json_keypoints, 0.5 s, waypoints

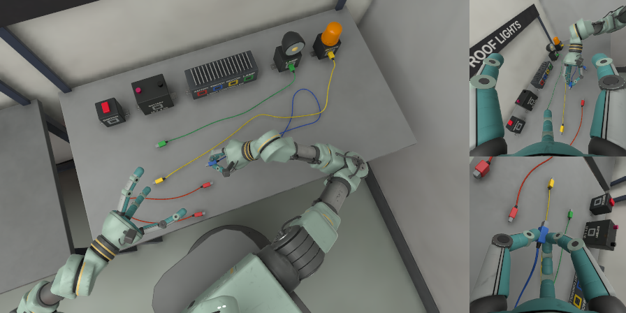R 400 -230 127, 46 53 -71, 88 -40 27, 6, tips 0 -22 146, 5 1 146, -5 2 146. L 370 -37 362, 24 -95 -19, -97 -24 0, 142, tips 0 82 147, 71 -41 147, -71 -41 147. Base. Camera 171 -110 1129, 19 -17 -97, -63 -78 2
{"right": {"points": [344.5, -294.5, 211.5, 388.7, -225.2, 123.2, 411.4, -235.6, 130.1], "thumb": [0.0, -22.5, 145.7], "index": [4.7, 1.4, 145.7], "middle": [-5.2, 1.7, 146.0]}, "left": {"points": [341.3, 76.8, 384.9, 290.9, -56.9, 361.2, 448.3, -18.1, 362.0], "thumb": [0.0, 82.0, 146.6], "index": [71.1, -41.0, 146.5], "middle": [-71.1, -41.0, 146.5]}, "base": [0.0, 0.0, 0.000]}

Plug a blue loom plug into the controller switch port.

{"right": {"points": [343.7, -298.1, 210.5, 381.0, -224.8, 120.6, 417.7, -241.6, 132.0], "thumb": [0.0, 0.7, 133.7], "index": [-24.9, -14.3, 119.1], "middle": [24.8, -13.8, 119.4]}, "left": {"points": [340.3, 73.3, 385.2, 290.0, -60.4, 361.2, 447.4, -21.5, 362.3]}}
